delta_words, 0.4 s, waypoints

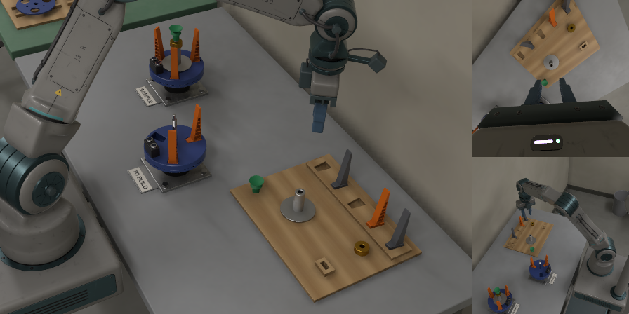R 186 857 1057, -1 100 0, -12 0 -99, 36. Base. Camera 1113, 2 67 74, 100 -4 0

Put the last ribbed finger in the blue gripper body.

R right 105 down 49 near 27 ccw 28 tipright 1 B500500500
